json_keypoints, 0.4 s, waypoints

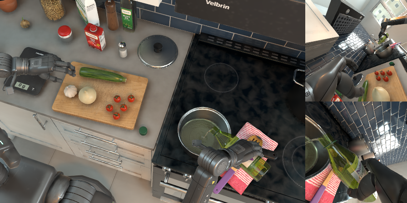R 348 -692 155, 0 -46 -89, 89 -41 21, 58, tips 17 10 124, 20 82 125, 4 84 125, -12 86 122, -28 86 110. L 428 21 205, 26 -56 -79, -34 71 -62, 59, tips 15 -10 124, 24 -84 125, 7 -84 125, -10 -40 66, -21 -39 60. Camera -83 -481 1290, 43 13 -90, 32 -95 1
{"right": {"points": [348.7, -637.7, 261.5, 313.6, -676.4, 146.7, 382.9, -708.3, 162.7], "thumb": [16.8, 10.3, 124.2], "index": [20.4, 82.4, 125.4], "middle": [3.5, 84.0, 125.3], "ring": [-12.3, 85.7, 121.9], "little": [-28.3, 86.0, 109.6]}, "left": {"points": [397.0, 88.2, 300.0, 414.9, 49.4, 181.1, 441.7, -6.9, 229.8], "thumb": [14.6, -9.9, 124.3], "index": [24.1, -84.3, 125.0], "middle": [6.8, -83.6, 125.4], "ring": [-9.8, -40.1, 66.1], "little": [-21.0, -39.3, 59.5]}}

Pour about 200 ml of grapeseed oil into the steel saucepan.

{"right": {"points": [340.6, -651.5, 273.7, 320.5, -677.0, 153.9, 375.7, -705.1, 167.4], "thumb": [18.3, 50.3, 114.1], "index": [20.0, 60.4, 122.4], "middle": [4.0, 71.6, 123.2], "ring": [-11.5, 81.0, 121.7], "little": [-28.3, 85.5, 109.7]}, "left": {"points": [396.9, 88.3, 299.9, 415.0, 49.4, 181.1, 441.7, -6.7, 229.8], "thumb": [14.7, -10.1, 124.3], "index": [24.1, -83.9, 125.0], "middle": [6.7, -83.9, 125.5], "ring": [-9.9, -40.0, 66.0], "little": [-21.5, -39.2, 59.3]}}
